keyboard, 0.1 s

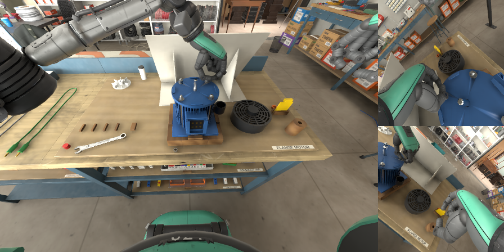R 320 134 244, -1 100 0, -21 -1 98, 11, tips 17 29 106, 17 66 108, 6 43 74, -10 41 66, -21 39 60. L 67 228 372, -1 100 1, -100 -1 -8, 0, tips 24 -45 104, 19 -52 107, 6 -44 63, -10 -41 56, -22 -41 51. Base. Head -2 43. Camera 410, 0 78 63, 100 0 0

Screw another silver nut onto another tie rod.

L> w1 e3 thumb 0 5 3 index -1 -6 3 middle 0 0 2 ring 0 0 1 little 0 1 1
